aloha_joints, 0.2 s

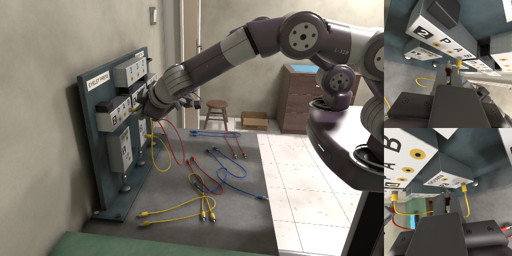R joints 2 43 20 72 -88 -31 114, 687 -98 222, 64 49 -59, -1 -76 -65, 13. L joints -1 27 38 54 69 31 -37, 690 76 303, 64 -48 -59, 0 -77 63, 12. Torso joints 684. Base. Camera 430 777 592, 13 -90 -42, -99 -14 0
[-0.009, 0.475, 0.670, 0.950, 1.201, 0.539, -0.653, 0.13, 0.040, 0.758, 0.349, 1.248, -1.530, -0.547, 1.991, 0.13, 0.684, 0.000, 0.000, 0.000]

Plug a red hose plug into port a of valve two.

[-0.009, 0.475, 0.670, 0.950, 1.200, 0.540, -0.652, 0.00, 0.040, 0.758, 0.349, 1.248, -1.530, -0.547, 1.991, 0.00, 0.684, 0.000, 0.000, 0.000]
